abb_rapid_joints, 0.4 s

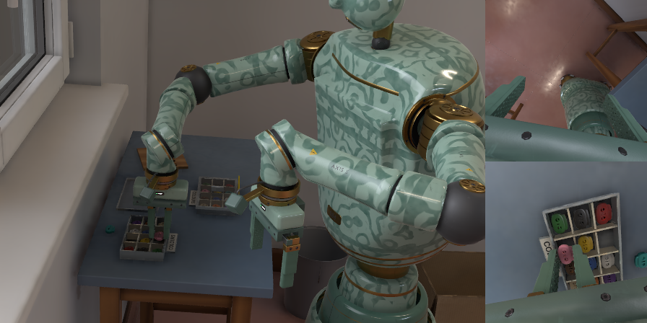R joints 84 25 -87 89 105 -102 29, 528 -105 37, 1 0 -100, 92 -40 1, 20. L joints 104 61 -86 116 132 -116 94, 455 280 190, -1 0 -100, 0 -100 0, 110. Torso joints 248. Base. Camera 963 1216 868, -39 -82 -42, -92 39 7
T_ROB_R: MoveAbsJ [83.9,25.4,-86.8,88.9,105.4,-102.5,29.3], vmax, fine, tool0;
T_ROB_R: g_MoveTo 19.9;
T_ROB_L: MoveAbsJ [103.7,61.0,-86.3,116.3,132.4,-115.9,94.1], vmax, fine, tool0;
T_ROB_L: g_MoveTo 110.0;
Set_torso [248.4];
Set_base [0.0,0.0,0.0];

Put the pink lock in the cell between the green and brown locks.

T_ROB_R: MoveAbsJ [83.7,25.0,-86.6,88.0,105.6,-102.2,28.6], vmax, fine, tool0;
T_ROB_R: g_MoveTo 0.0;
Set_base [0.1,0.0,0.0];
